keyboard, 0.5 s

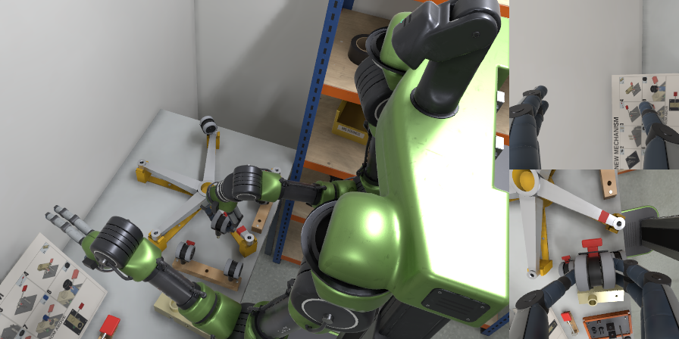R -16 1156 721, 0 100 -3, 90 -1 -44, 40, tips 0 -27 144, 12 30 147, -12 30 147. L -344 941 531, -74 43 51, 35 90 -24, 126, tips 0 75 145, 12 -74 147, -12 -74 147. Base. Camera 1371, 6 78 62, 100 -7 0

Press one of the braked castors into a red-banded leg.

R> d13 f23 w15 e2 x15
